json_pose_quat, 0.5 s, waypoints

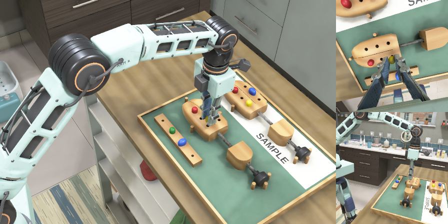R 612 172 104, -1 0 -100, 24 -97 0, 16. Base. Camera 232 -545 1012, 23 63 -74, 94 -33 1
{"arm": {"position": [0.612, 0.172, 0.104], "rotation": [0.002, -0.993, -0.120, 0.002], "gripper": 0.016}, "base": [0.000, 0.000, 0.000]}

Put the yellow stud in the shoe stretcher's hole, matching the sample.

{"arm": {"position": [0.611, 0.172, 0.095], "rotation": [0.002, -0.993, -0.119, 0.002], "gripper": 0.000}}
